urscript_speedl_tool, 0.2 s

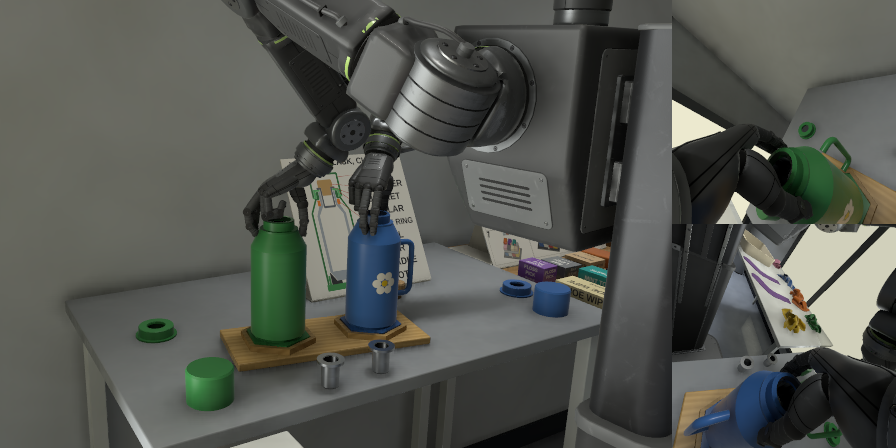R 78 293 1118, 0 100 0, -36 0 -93, 64, tips 11 1 105, 20 78 106, 6 78 105, -8 34 55, -18 33 50. L -83 293 1056, 0 100 0, 100 0 0, 64, tips 14 -2 105, 20 -80 106, 5 -78 105, -9 -34 55, -18 -33 49. Base. Camera 501, 1 26 97, 100 -3 0

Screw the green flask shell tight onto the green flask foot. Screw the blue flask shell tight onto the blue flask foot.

speedl(in_tool([-0.002, -0.004, 0.007, 0.01, 0.00, 1.65]), a=5) # right
rq_move(98) # right
set_thumb([0.005, 0.005, -0.002]) # right
set_index([-0.002, -0.009, -0.003]) # right
set_middle([-0.004, -0.006, 0.000]) # right
set_ring([0.000, 0.000, -0.007]) # right
set_little([-0.003, 0.000, -0.005]) # right
speedl(in_tool([-0.002, 0.002, 0.006, 0.00, 0.00, 1.64]), a=5) # left
rq_move(103) # left
set_thumb([-0.001, -0.006, -0.002]) # left
set_index([0.000, 0.007, -0.001]) # left
set_middle([-0.001, 0.007, 0.000]) # left
set_ring([0.000, 0.000, 0.000]) # left
set_little([0.002, 0.000, -0.005]) # left
set_base([0.000, 0.000, 0.00])
